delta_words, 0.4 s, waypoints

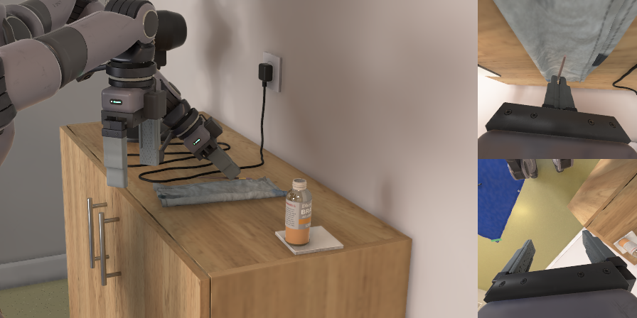R -145 367 1086, 0 100 0, 32 0 95, 94. L -5 533 1564, 68 73 5, -6 -1 100, 4. Camera 584, 1 31 95, 100 -2 0

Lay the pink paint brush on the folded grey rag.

R right 0 L left 1 down 24 away 2 tipaway 0 open 2
